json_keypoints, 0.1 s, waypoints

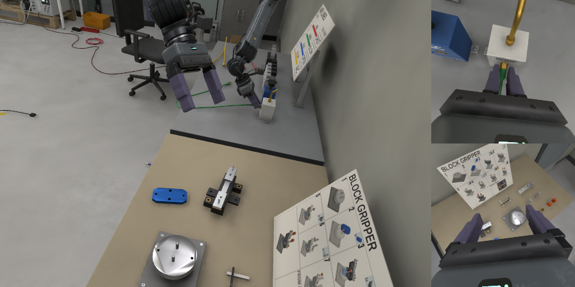R 414 -508 1240, 64 -31 -70, -26 -95 18, 94. L 391 194 880, 61 17 -77, 26 -97 -1, 19. Base. Camera 625 -1010 1556, -25 75 -62, 90 41 13
{"right": {"points": [337.6, -470.6, 1324.9, 429.0, -453.9, 1229.9, 399.3, -562.0, 1250.8]}, "left": {"points": [317.7, 173.9, 973.2, 396.0, 175.3, 880.2, 385.9, 212.9, 880.4]}, "base": [0.0, 0.0, 0.000]}

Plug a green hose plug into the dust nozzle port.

{"right": {"points": [337.8, -470.6, 1325.2, 428.8, -453.6, 1229.9, 399.1, -561.7, 1250.5]}, "left": {"points": [316.6, 173.4, 975.7, 396.0, 167.0, 882.0, 382.1, 219.3, 882.3]}, "base": [-0.1, 0.1, 0.000]}
